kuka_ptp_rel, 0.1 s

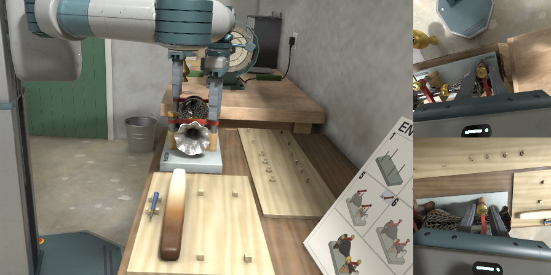R joints 92 57 -92 124 -89 89 95, 500 -284 941, 0 0 -100, -47 -89 0, 37. L joints 93 10 -91 117 93 -88 -94, 438 -49 951, 0 0 -100, 35 94 0, 37. Torso joints 682. Base. Camera 180 -1302 1237, 27 91 -33, 96 -26 5

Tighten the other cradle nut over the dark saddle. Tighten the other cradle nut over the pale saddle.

R: PTP_REL {A1 -0.33, A2 0.04, A3 0.43, A4 0.01, A5 -0.06, A6 0.19, A7 -11.86}
L: PTP_REL {A1 0.12, A2 0.03, A3 -0.12, A4 0.19, A5 -0.16, A6 0.11, A7 12.02}
